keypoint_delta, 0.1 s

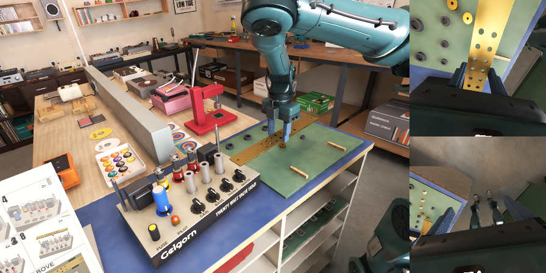R 720 218 822, 0 100 0, 98 0 -21, 110. L 200 411 645, 1 100 0, 58 0 -82, 48. Base. Camera 542, -6 52 85, 99 12 0

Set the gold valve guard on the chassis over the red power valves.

R500500500 L451480479493501510505501489 B500500500
